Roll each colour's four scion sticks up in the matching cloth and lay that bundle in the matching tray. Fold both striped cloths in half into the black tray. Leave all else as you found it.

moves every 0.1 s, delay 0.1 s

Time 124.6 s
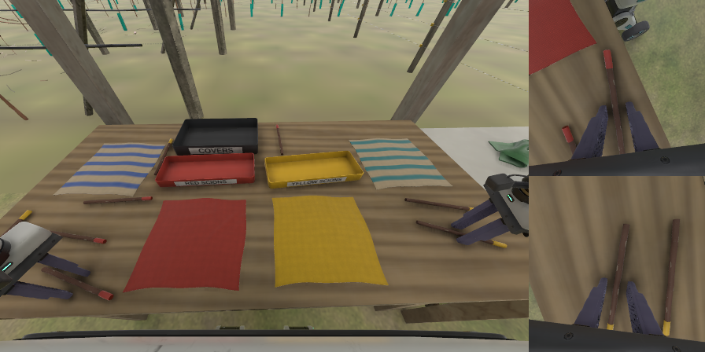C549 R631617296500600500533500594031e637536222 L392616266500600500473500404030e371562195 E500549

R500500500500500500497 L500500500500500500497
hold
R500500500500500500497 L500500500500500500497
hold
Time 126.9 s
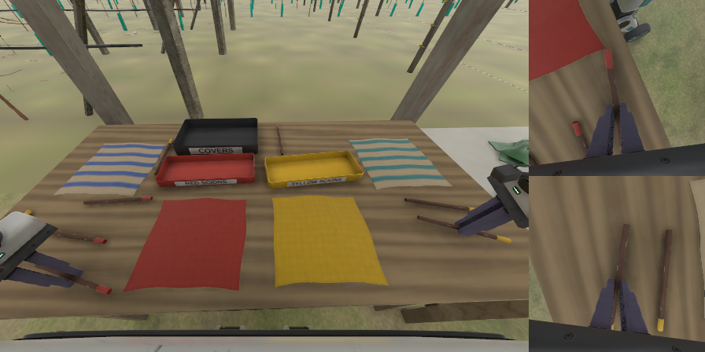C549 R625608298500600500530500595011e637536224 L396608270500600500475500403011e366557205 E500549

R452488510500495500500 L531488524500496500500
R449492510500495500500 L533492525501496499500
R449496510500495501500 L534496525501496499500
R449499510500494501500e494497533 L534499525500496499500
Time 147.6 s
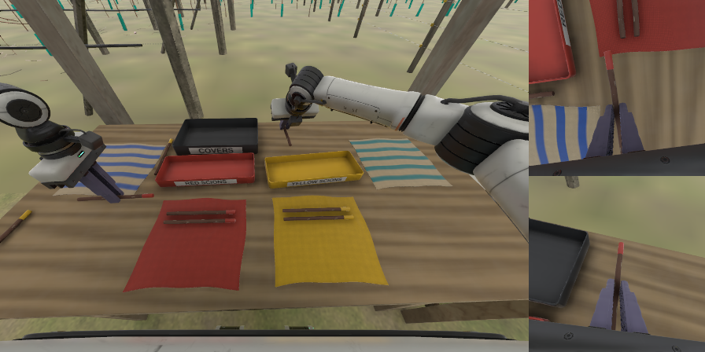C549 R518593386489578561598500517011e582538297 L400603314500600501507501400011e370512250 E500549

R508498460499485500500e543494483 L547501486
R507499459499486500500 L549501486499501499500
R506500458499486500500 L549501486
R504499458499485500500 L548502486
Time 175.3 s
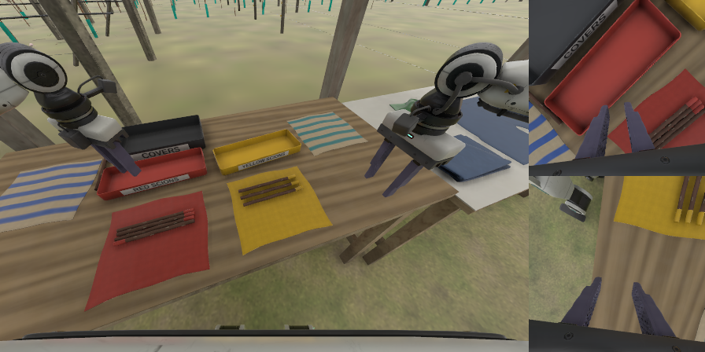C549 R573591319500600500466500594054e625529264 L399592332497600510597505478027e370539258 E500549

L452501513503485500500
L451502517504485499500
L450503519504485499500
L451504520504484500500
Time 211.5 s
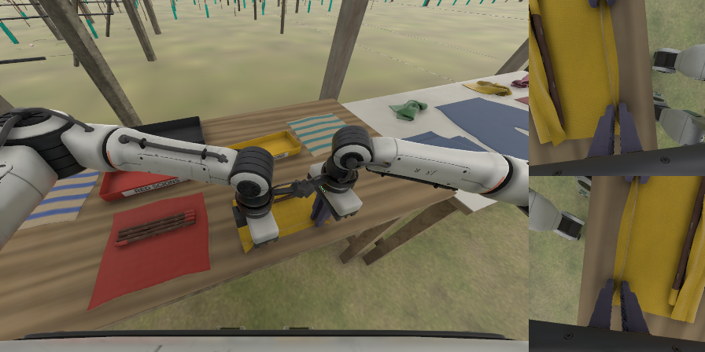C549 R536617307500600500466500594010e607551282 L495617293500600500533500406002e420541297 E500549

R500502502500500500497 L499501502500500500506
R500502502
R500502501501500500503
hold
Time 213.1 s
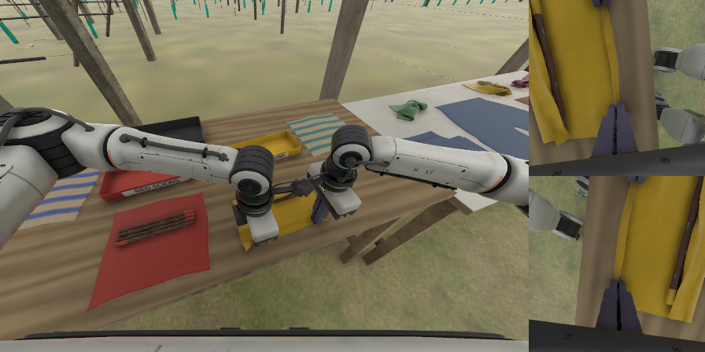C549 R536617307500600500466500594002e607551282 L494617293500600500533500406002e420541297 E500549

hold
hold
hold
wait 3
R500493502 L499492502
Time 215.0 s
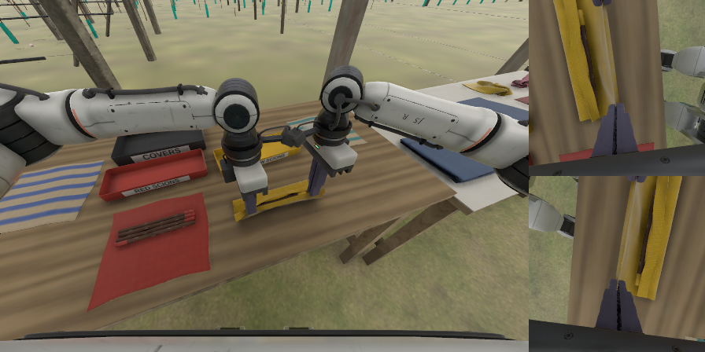C549 R531598320502600494466507594002e596542291 L490598306502600493534493406002e414533296 E500549

R494495517498500499500 L494495516498500499500
R494497517498500499500e485488508 L494497516498500499500
R494499518497500499500e484485508 L494499517498500499500
R494500518497500499500 L494501517497500499500
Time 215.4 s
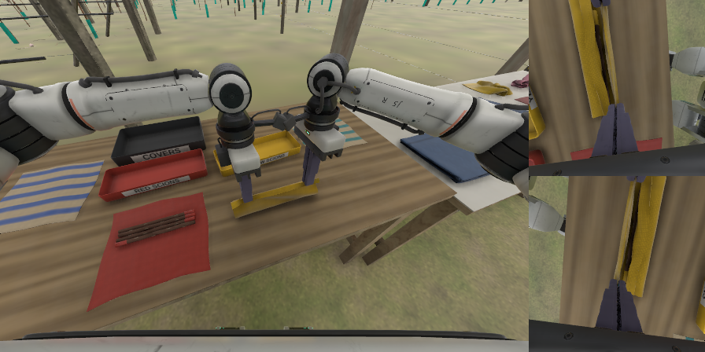C549 R528596329504599489467512593002e589537294 L487596314504599489533489406002e413532295 E500549

R494503518497500499500 L494503517496500499500
R494505517497500499500 L494505517497500499500
R494507516497500499500 L494507516497500499500
R495508514498500498500 L494508514497500499500
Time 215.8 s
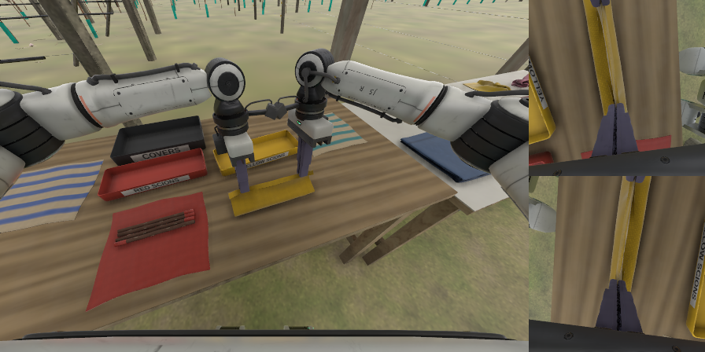C549 R526598336505598483467518593002e579537298 L484598322506598484533482407002e414534296 E500549

R496509513498500498500 L495509513497500499500
R496510512497500499500 L496510512497500499500
R497511511497500499500 L496511511497500499500
R497512509498500499500 L497512509497500499500
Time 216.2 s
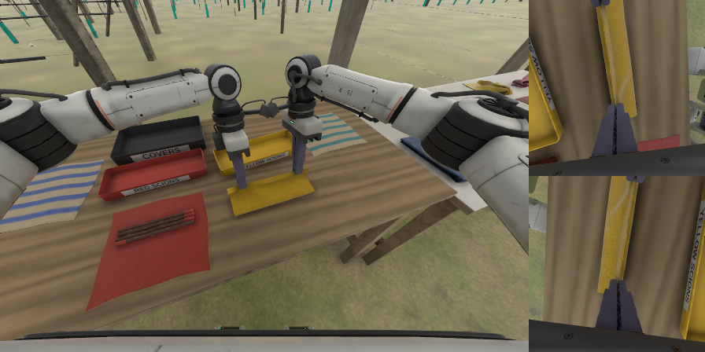C549 R524603341507597478467523592002e570538299 L482603327508597479533477408002e416537296 E500549

R497512508498500499500 L497512507
R498512507498500499500 L498512506498500500500
R498512506498500499500 L498512505498500499500e504503501
R499512504 L498512504498500499500
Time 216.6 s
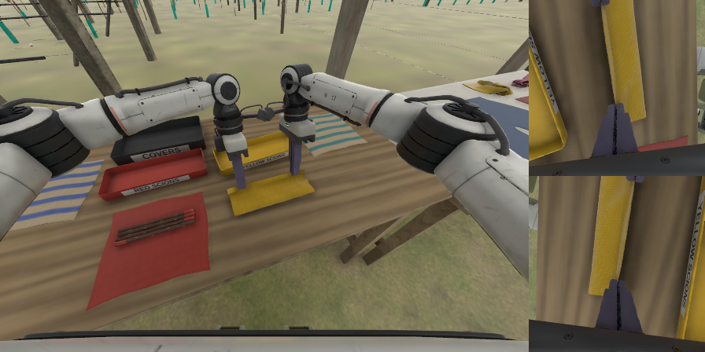C549 R523608344508597475468526591002e562541300 L481608329509597476532474409002e418540297 E500549

R499511502499500499500 L499511503
R500510501 L500511501499500500500
R501509500 L500510499
R501509499 L500509498
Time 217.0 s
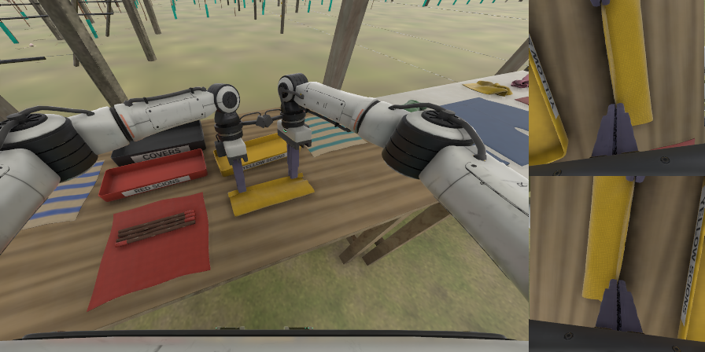C549 R523613344509596474468527591002e559543300 L481613330509596474532472409002e419543297 E500549

R501508498 L501507498
hold
L500501499
R500500500
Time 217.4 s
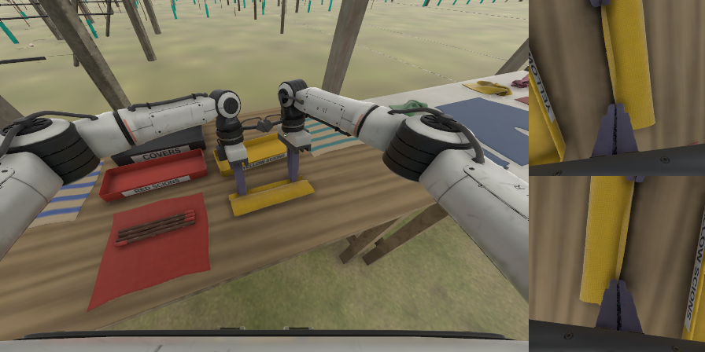C549 R523615344509596474468527591002e560544300 L482615329509596474532473409002e419544297 E500549

hold
R500500500500500500510 L500500500500500500510
R500500500501500501506 L499500501501500500506
R500500501502500501509 L499500502502500501510
R499501502502500501500 L500500502503500501500
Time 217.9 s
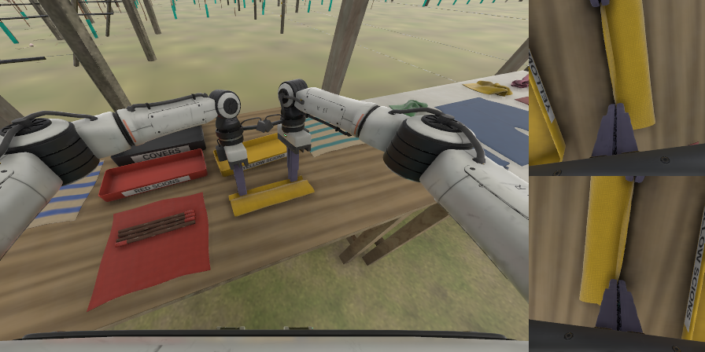C549 R523615344508597476468526591009e562544300 L481615330509597476532474409002e419544297 E500549

R498501503503500501508 L500501502503500501516
R498501503503500501500 L498501504503500501500
R499501504503500501500 L498501504503500501500
R498501506505500502500 L498501505505500502500
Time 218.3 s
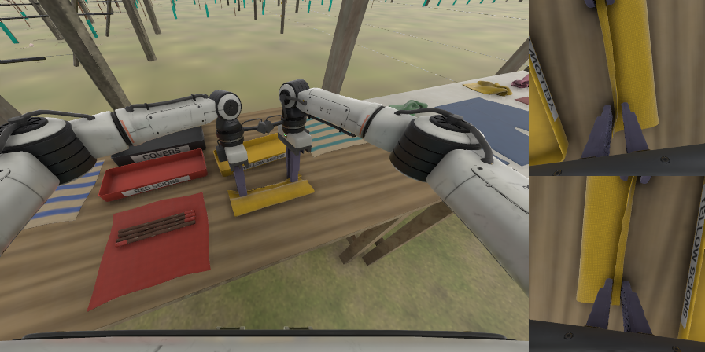C549 R522616345507598479467522592017e564544300 L481615331507598480533479408018e418543297 E500549

R498502507508500503500 L498502507508500503500
R498502508509500503500 L498502509509500503500
R497502509508500503500 L497502509508500503500
R496501510506500502500 L496501510506500502500
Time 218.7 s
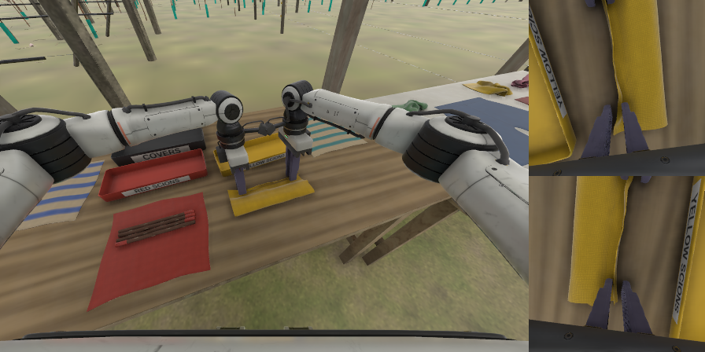C549 R521616348503600491467510594017e570544299 L480616334503600491533491406018e417542296 E500549

R496500510504500501500 L496500511504500501500
R496500511503500501500 L496500511503500501500
R496500511503500501500 L496500510503500501500
R497500509503500501500 L498500508503500501500
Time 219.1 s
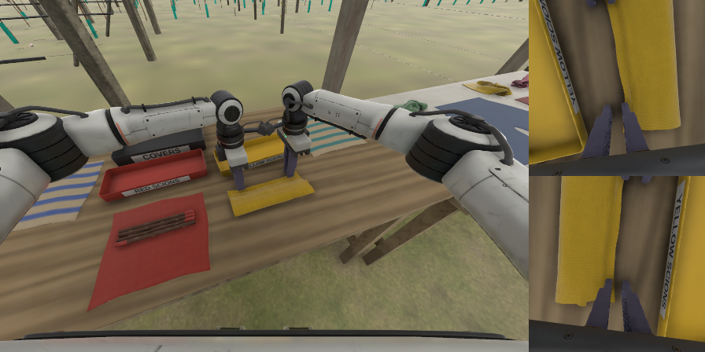C549 R520616353501600497467503594017e569544299 L478616339501600497533497406018e417542296 E500549

R498499506502499501507 L498499506502500501506
R499495502 L499495503
R499489500501500500513 L500489501501500500512
R500483499 L501483499e498489500
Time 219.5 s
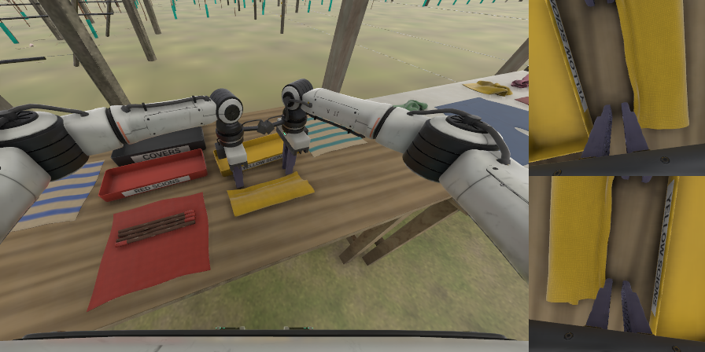C549 R519615355500600500466500594030e569543299 L477615341500600500533500406018e417540296 E500549

R501481499 L500481498e498488500
R501488499 L500488498e499493500
hold
hold
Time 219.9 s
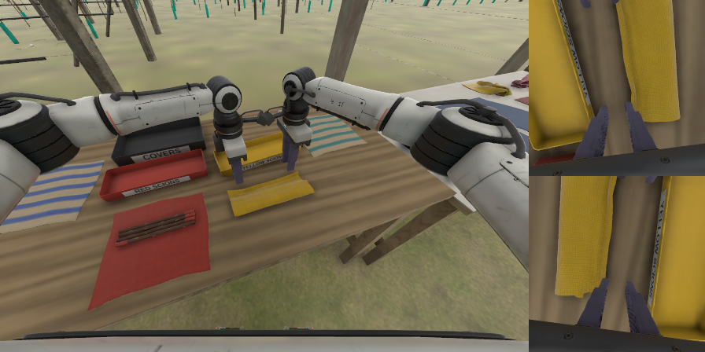C549 R519609355500600500466500594030e570541299 L477609340500600500533500406030e416537296 E500549

hold
L500500500
hold
R500500500
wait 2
R502496490500500500524 L507496491500500500524
R504493480500500500540 L513493482500500500540
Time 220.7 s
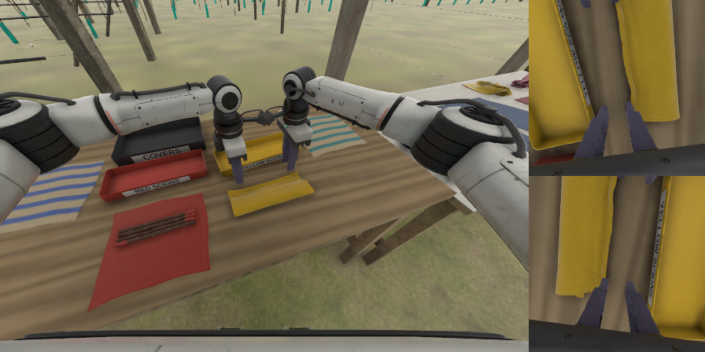C549 R519609353500600500466500594030e572540299 L479608338500600500533500406030e416537296 E500549

R506493476500500501540 L515493478500500500540
R506497476500500501540 L513496478500500500540
R507501474499500500540 L512500475499500500534
R509503472499500500527 L511503473e501499501
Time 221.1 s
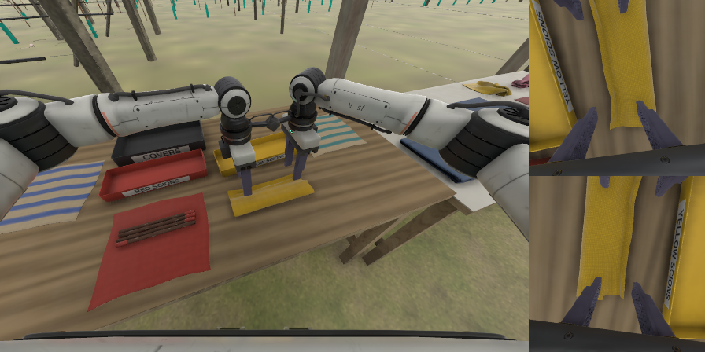C549 R523607340500600501466499594080e582540296 L485607327500600500534500406080e416536296 E500549

R509505475 L509505475
R508507480 L507507479500500500500
R504511488 L504512488
R501515496 L501515496
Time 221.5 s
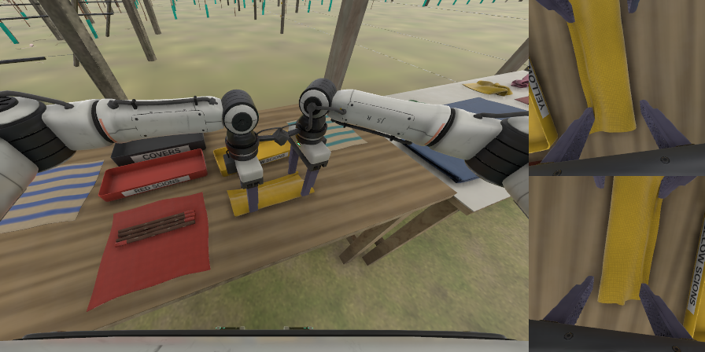C549 R525611333500600501466499594080e590542294 L488611320500600501534501406080e416537296 E500549

R500515499 L500515499
R500513500 L500513500
R500510500 L501510500
R500508500 L500508500
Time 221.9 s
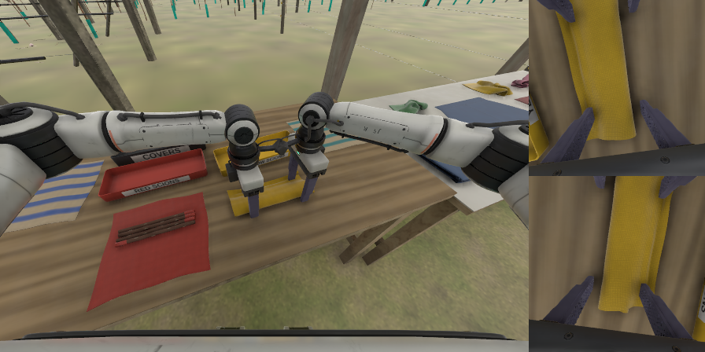C549 R525616333500600500466500594080e590545293 L488615319500600500534500406080e417540296 E500549

hold
R500501500 L500501500
hold
L500500500
R500500500500500500497 L500500500500500500492
hold
L500500500
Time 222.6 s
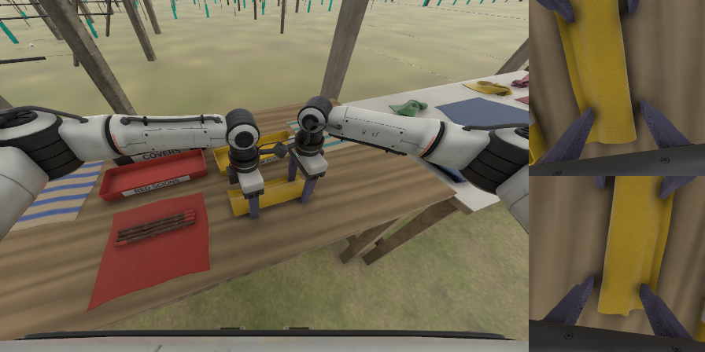C549 R525617333500600500466500594080e589545293 L488617319500600500534500406080e417541296 E500549

hold
R500500500500500500497
hold
R500500500500500500497 L500500500500500500493
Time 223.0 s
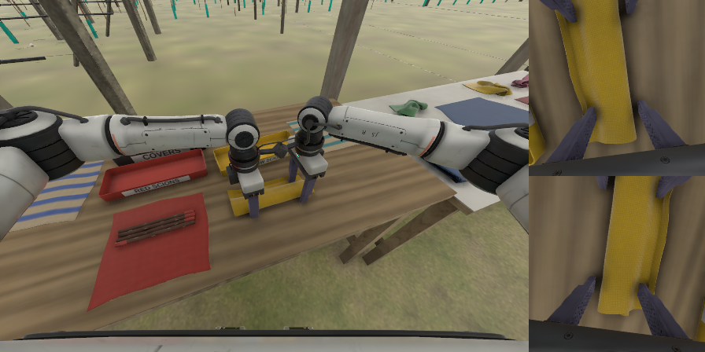C549 R525617333500600500466500594071e589545293 L488617319500600500534500406065e417541296 E500549

hold
R500500500500500500497
hold
R500500500500500500497 L500500500500500500492
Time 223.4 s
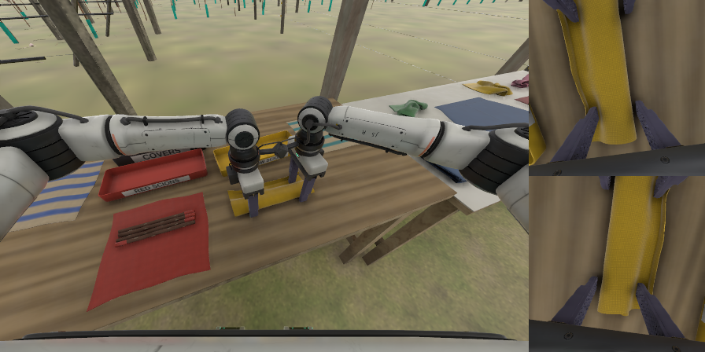C549 R525617333500600500466500594068e589545293 L488617319500600500534500406065e417541296 E500549

hold
R500500500500500500497
hold
R500500500500500500497
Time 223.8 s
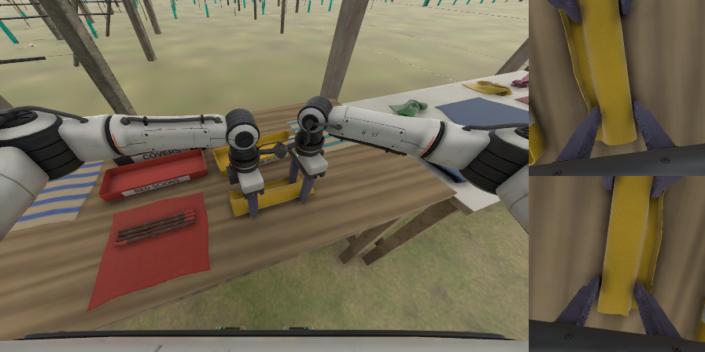C549 R525617333500600500466500594059e589545293 L488617319500600500534500406057e417541296 E500549

hold
R500500500500500500497 L500500500500500500493
hold
R500500500500500500497
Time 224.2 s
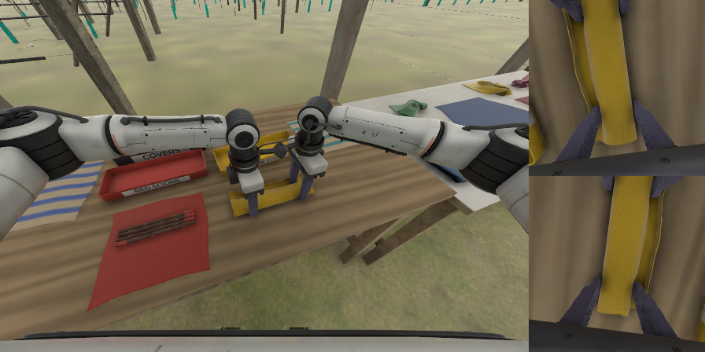C549 R525617333500600500466500594056e589545293 L488617319500600500534500406057e417541296 E500549

hold
R500500500500500500497 L500500500500500500497
hold
hold
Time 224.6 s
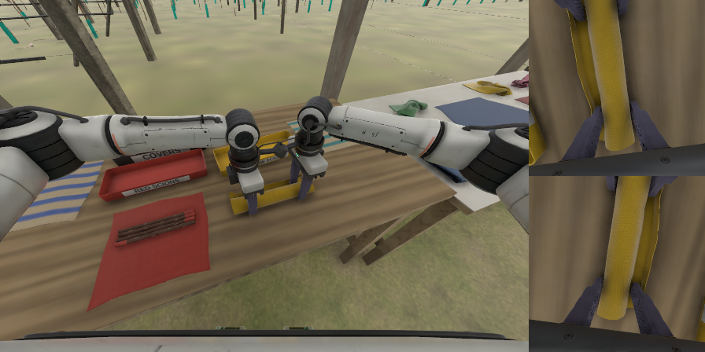C549 R525617333500600500466500594050e589545293 L488617319500600500534500406048e417541296 E500549

hold
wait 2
R500500500500500500496 L500500500500500500496
hold
hold
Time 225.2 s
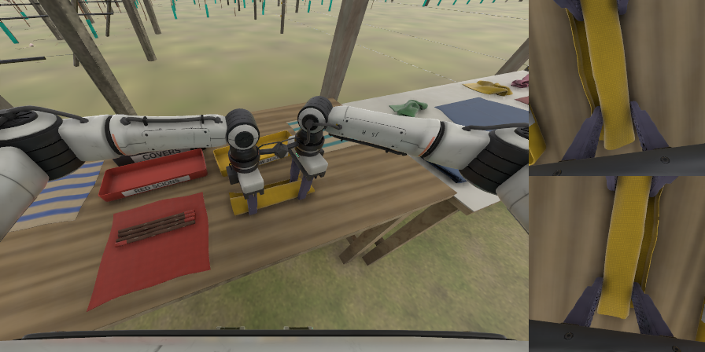C549 R525617333500600500466500594046e589545293 L488617319500600500534500406048e417541296 E500549

R500500500500500500496
L500500500500500500496
R500500500500500500496
L500500500500500500496
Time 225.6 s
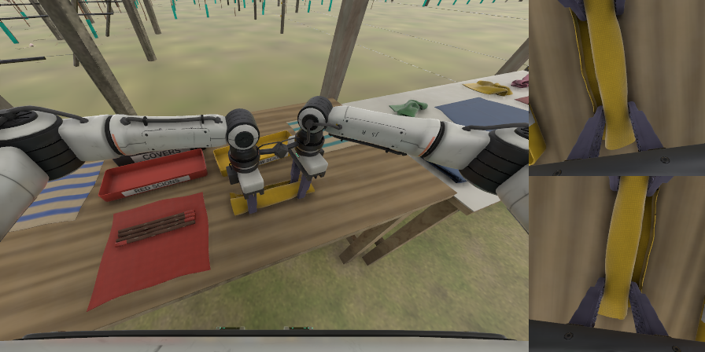C549 R525617333500600500466500594039e589545293 L488617319500600500534500406040e417541296 E500549

R500500500500500500496
L500500500500500500496
hold
R500501499500500500496 L500501499500500500496
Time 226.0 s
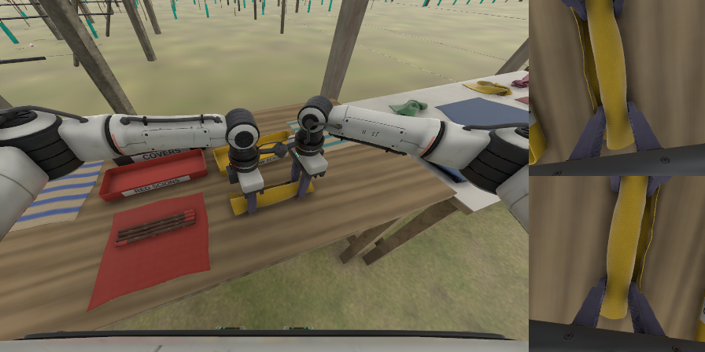C549 R525617333500600500466500594035e589545293 L488617319500600500534500406034e417541296 E500549

L500500500
R500500500500500500496 L500500500500500500496
hold
R500500500500500500496 L500500500500500500496
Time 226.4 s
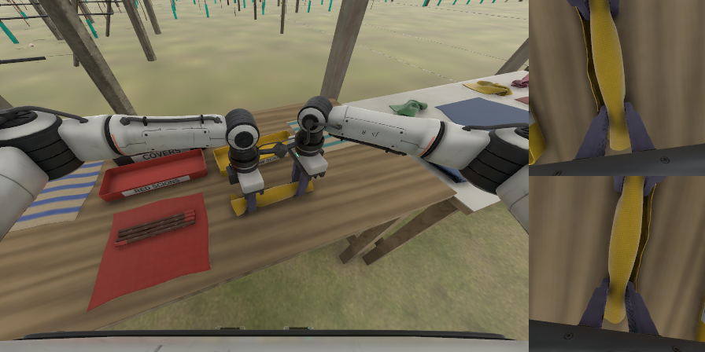C549 R525617333500600500466500594027e589545293 L488617319500600500534500406027e417541296 E500549

hold
hold
hold
R500501500500500500496
hold
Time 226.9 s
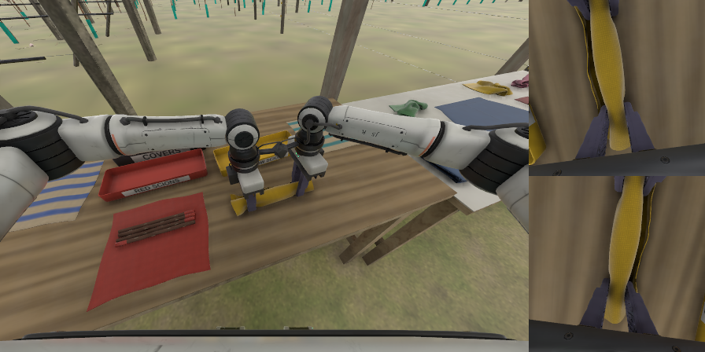C549 R525617333500600500466499594026e589545293 L488617319500600500534500406026e417541296 E500549

hold
hold
hold
R500495500 L500495500
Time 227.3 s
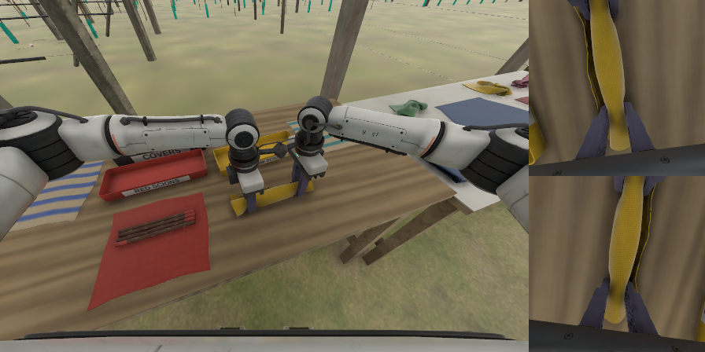C549 R525616333500600500466500594026e590545293 L488616319500600500534500406026e417541296 E500549

R500490500 L500489501
R500487501 L500487501
R500487501 L500487501
R499487502 L499487502
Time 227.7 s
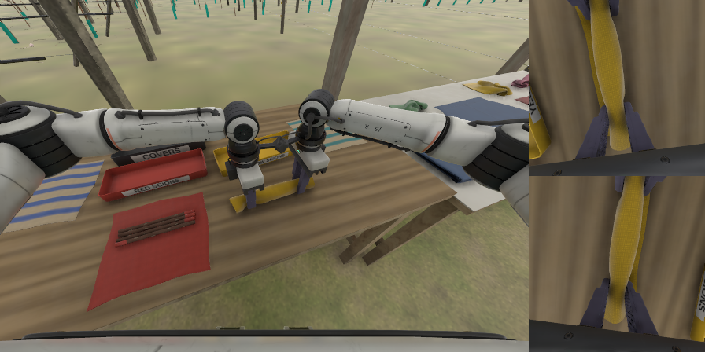C549 R525612333500600500466500594026e590543294 L488611320500600500534500406026e416539296 E500549

R499486503 L499487503501500501500
R498485509503499500500 L498486508503499501500e501489501
R496485516505499501500 L497485514505498502500e501485500
R494485523506499502500 L495485521506498502500
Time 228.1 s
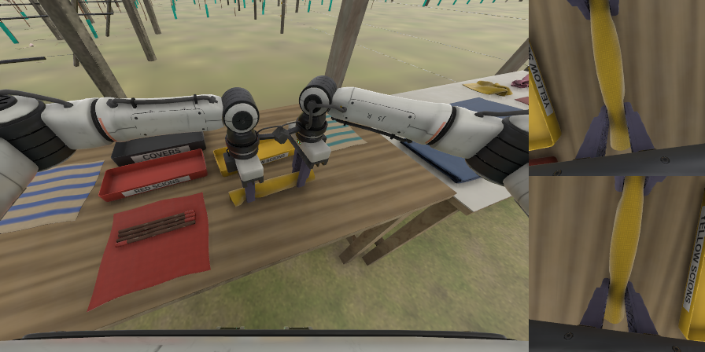C549 R524605338499600504465496594026e588540294 L487605324498600505535505406026e417534297 E500549

R494486527506498503500 L494486525506499502500
R493489529506498503500 L494489527506499502500
R494494528506499502500 L494493526506498503500
R494497528506498502500 L494497525506498503500
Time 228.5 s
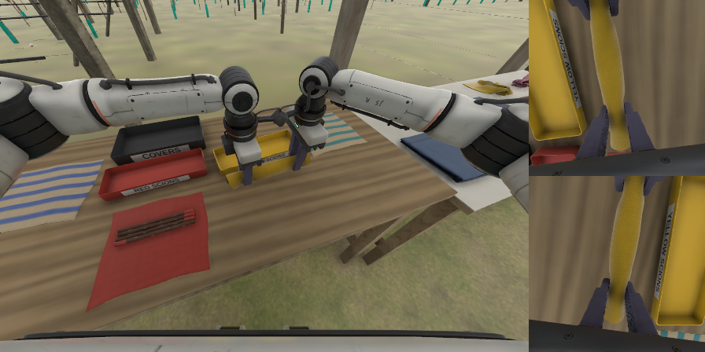C549 R521600350495599513463486592026e585538296 L484600335495599513537514408026e419530297 E500549

R494499527506498502500 L494499524505498502500
R494501526506499502500 L494500524505498502500
R494501527506499502500 L494501525506498502500
R494501528506498502500 L494502525506498502500
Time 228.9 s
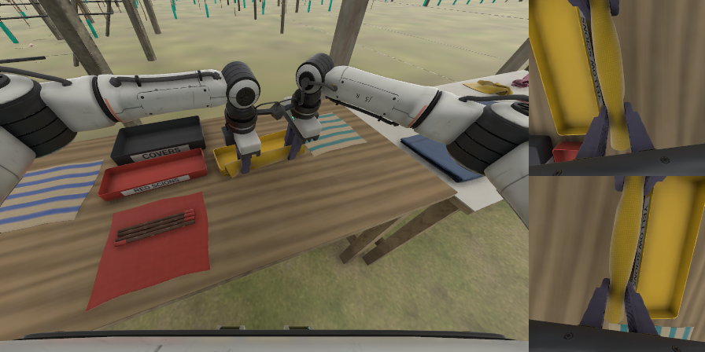C549 R518600363490597521461477589026e580538297 L481600347491597522539524411026e421530297 E500549

R494502526505498502500 L494502524505498502500
R496502516503499501500 L496502514503499502500
L499501504
R501500500501500500500 L500500500501500500500
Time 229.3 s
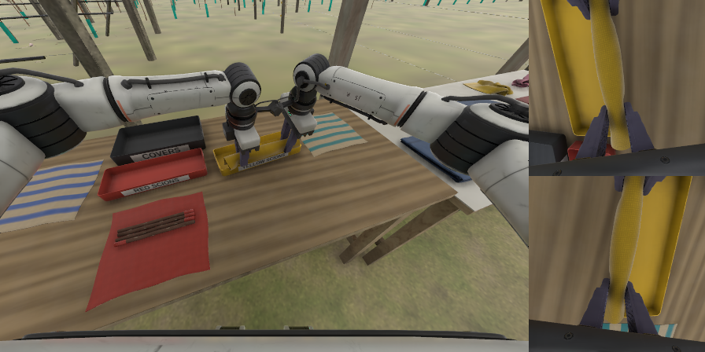C549 R517601369489596525460473588022e576539298 L480600352488596525539527412023e423531298 E500549

R500499499501500500496 L500499500501500500496
R500500499 L500500500500500500496
R500500500
R500500500500500500496
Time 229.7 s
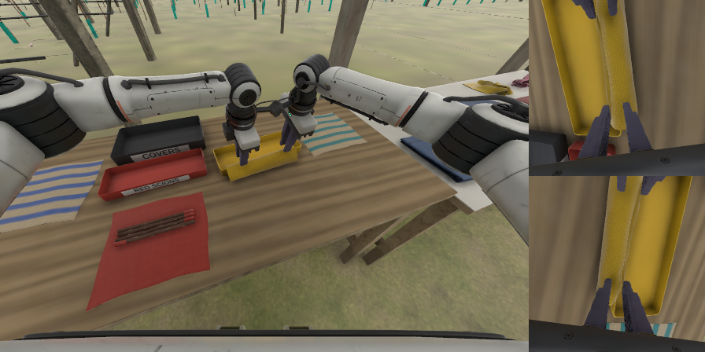C549 R517600369489596526460472588020e577539298 L480600352489596525539528412023e423531298 E500549

hold
R500500500500500500496 L500500500500500500496
hold
R500500500500500500497 L500500500500500500496
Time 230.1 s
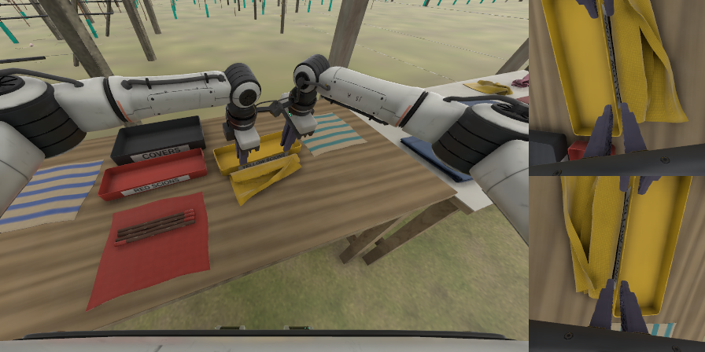C549 R517600369489596526460472587011e577539298 L480600352489596525539528412015e423531298 E500549

hold
R500500500500500500497 L500500500500500500497
hold
L500500500500500500497
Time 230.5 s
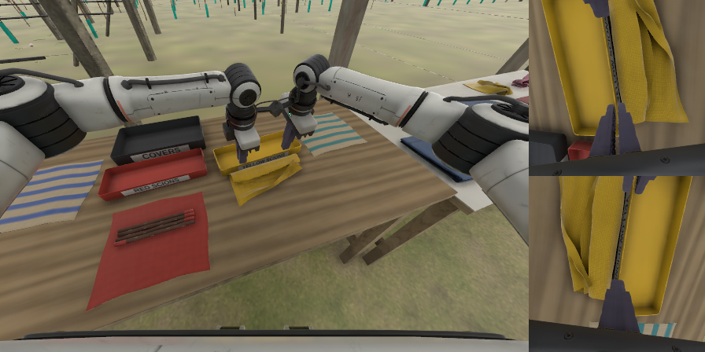C549 R517600369489596526460472587000e577539298 L480600352489596525539528412006e423531298 E500549

hold
R500500499499500500512 L500500498500500500510
R501500495499495498500 L502501489497499498500e496496499
R503500490499489496524 L505501478494498496519
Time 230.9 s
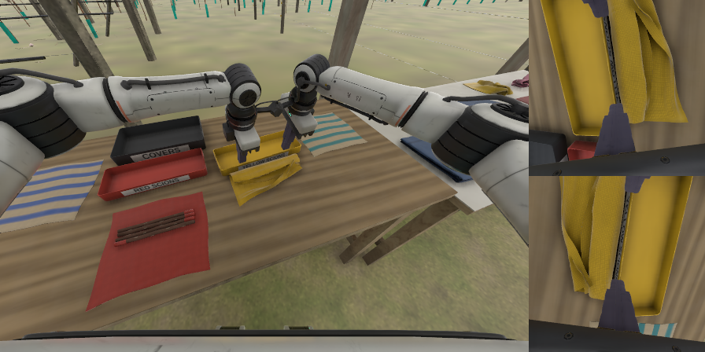C549 R517601368489596524457473586000e577539298 L480601350490597523540526412000e422531298 E500549

R504500487498487495500 L506501473492498496500
R504501486498487495524 L507503473491498496524
R503501485498486495500 L506504477492498496500
R503501484498486495500 L506504479493498496500
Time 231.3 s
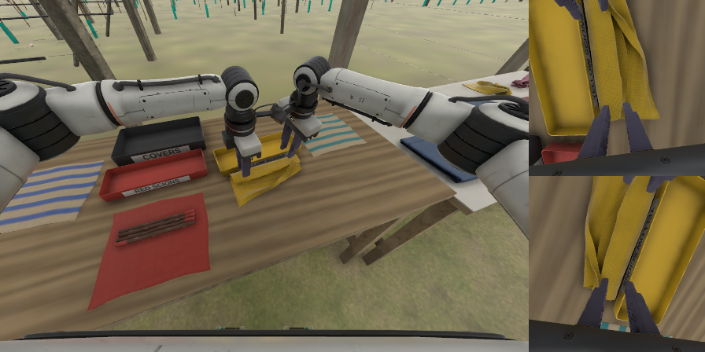C549 R518602362492598520438479576030e579539297 L483602339495599512544512411024e419532297 E500549

R502503484498486496500 L506507479494497497500
R502506483497486496500 L505510481495497498500
R502509481497486496500 L505512483495498498500
R501510481497487497500 L505513485495498498500
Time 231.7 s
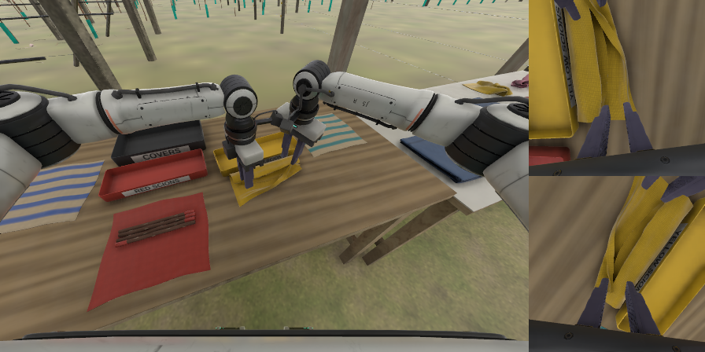C549 R519604354495599515422486561030e582539297 L486606330499600503548503412024e418536297 E500549

R501507488498492498500 L503509491496498499500
R500503496499497499500
hold
L500500500
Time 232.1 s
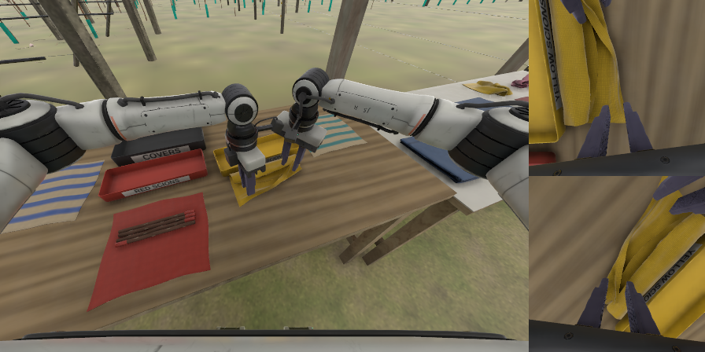C549 R520606351495599513418489555030e583540296 L487609328500600500550500413024e418538297 E500549

R500501500500500500497
R500507501500500500497 L500507500
R500515501 L500514501
R500516502 L500515501
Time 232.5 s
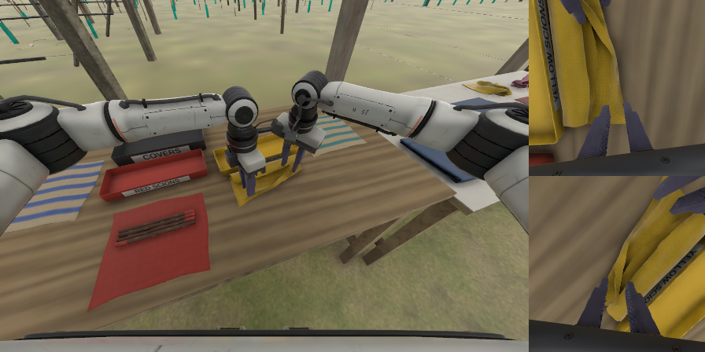C549 R520609351495599513417489555027e582541297 L486612328500600500550500413024e419539297 E500549

R501513502 L500512501
R501510501 L500510500
R500508501 L500508500
R499506501 L500506500e500499500
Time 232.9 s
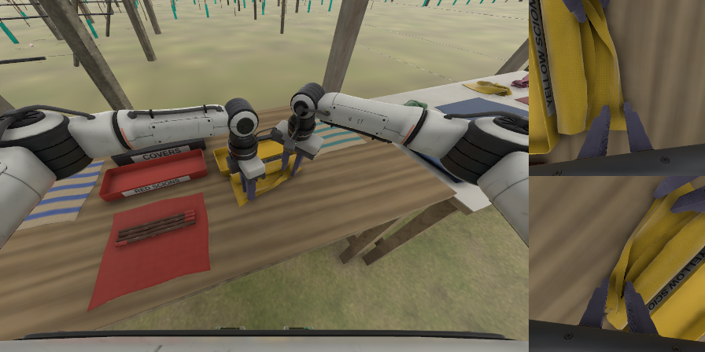C549 R520614352495599513418489556027e582543296 L486616328500600500550500413024e419542297 E500549

R500504500 L500504500
hold
R500501500500500500497 L500501500
hold
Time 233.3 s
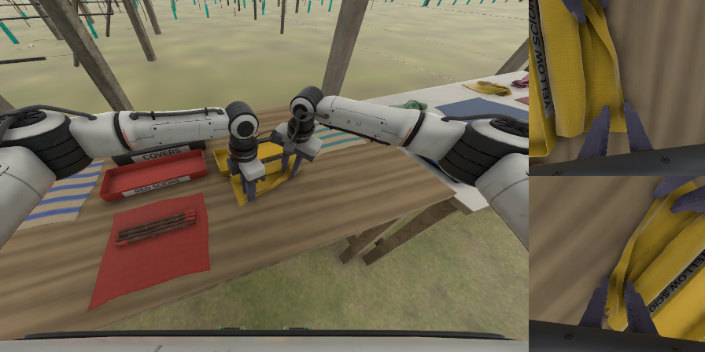C549 R520615352495599513418489555027e582544296 L486617329500600500550500413024e419541297 E500549

hold
hold
hold
R500500500500500500497 L500501501500500500496
